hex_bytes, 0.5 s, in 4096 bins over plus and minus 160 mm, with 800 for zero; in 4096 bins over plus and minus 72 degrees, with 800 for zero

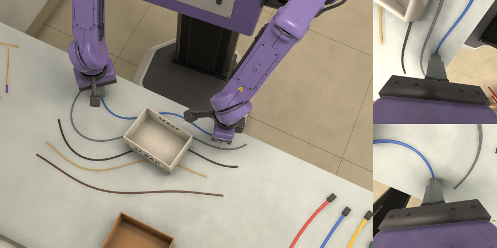R -176 1166 544, 0 100 0, -95 0 -30, 0. L 144 1166 424, 0 100 0, 18 0 98, 0. Camera 1979, 4 93 36, 100 -5 0

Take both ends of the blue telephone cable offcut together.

85577E456801802654FF18848144587FE80193AFFF
